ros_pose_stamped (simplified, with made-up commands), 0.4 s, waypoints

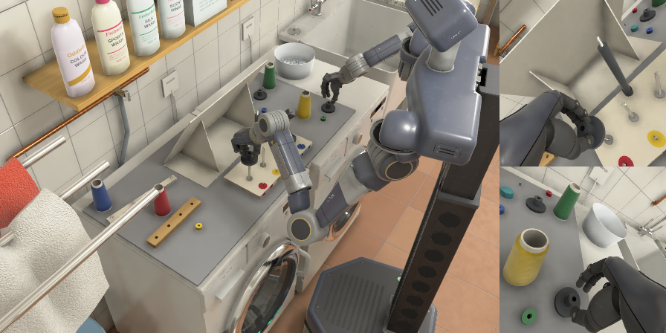R 373 -417 65, 0 0 -100, 72 -69 0, 31, tips 15 24 124, 24 69 125, 6 69 125, -10 41 65, -21 40 59. L 511 74 136, 0 0 -100, -92 40 0, 14, tips 15 -32 125, 24 -62 126, 7 -60 126, -10 -43 56, -22 -42 51. Base. Camera 68 1162 1229, 27 -66 -70, -93 -38 0
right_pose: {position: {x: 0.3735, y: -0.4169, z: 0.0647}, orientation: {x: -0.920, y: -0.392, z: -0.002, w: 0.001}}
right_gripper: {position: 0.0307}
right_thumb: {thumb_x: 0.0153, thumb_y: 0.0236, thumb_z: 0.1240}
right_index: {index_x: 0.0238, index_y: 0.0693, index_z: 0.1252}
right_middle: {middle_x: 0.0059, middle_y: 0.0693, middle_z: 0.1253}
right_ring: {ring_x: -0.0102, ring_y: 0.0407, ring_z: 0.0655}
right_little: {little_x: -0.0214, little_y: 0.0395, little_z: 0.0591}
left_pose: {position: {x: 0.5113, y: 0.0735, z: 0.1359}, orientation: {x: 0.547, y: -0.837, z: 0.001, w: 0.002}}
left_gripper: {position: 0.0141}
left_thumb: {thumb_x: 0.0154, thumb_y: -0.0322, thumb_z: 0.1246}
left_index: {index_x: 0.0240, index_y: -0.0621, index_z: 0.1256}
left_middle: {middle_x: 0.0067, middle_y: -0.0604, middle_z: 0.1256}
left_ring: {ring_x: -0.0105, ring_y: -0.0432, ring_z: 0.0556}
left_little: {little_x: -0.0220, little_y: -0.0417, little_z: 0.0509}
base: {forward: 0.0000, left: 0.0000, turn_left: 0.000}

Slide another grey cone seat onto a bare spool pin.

right_gripper: {position: 0.0308}
right_thumb: {thumb_x: 0.0154, thumb_y: 0.0236, thumb_z: 0.1239}
right_index: {index_x: 0.0237, index_y: 0.0688, index_z: 0.1253}
right_middle: {middle_x: 0.0058, middle_y: 0.0686, middle_z: 0.1253}
right_ring: {ring_x: -0.0103, ring_y: 0.0407, ring_z: 0.0648}
right_little: {little_x: -0.0211, little_y: 0.0395, little_z: 0.0591}
left_pose: {position: {x: 0.5115, y: 0.0739, z: 0.1261}, orientation: {x: 0.547, y: -0.837, z: 0.001, w: 0.001}}
left_gripper: {position: 0.0005}
left_thumb: {thumb_x: 0.0168, thumb_y: -0.0484, thumb_z: 0.1199}
left_index: {index_x: 0.0231, index_y: -0.0538, index_z: 0.1236}
left_middle: {middle_x: 0.0062, middle_y: -0.0525, middle_z: 0.1224}
left_ring: {ring_x: -0.0107, ring_y: -0.0435, ring_z: 0.0554}
left_little: {little_x: -0.0216, little_y: -0.0416, little_z: 0.0509}
base: {forward: -0.0001, left: 0.0000, turn_left: 0.000}
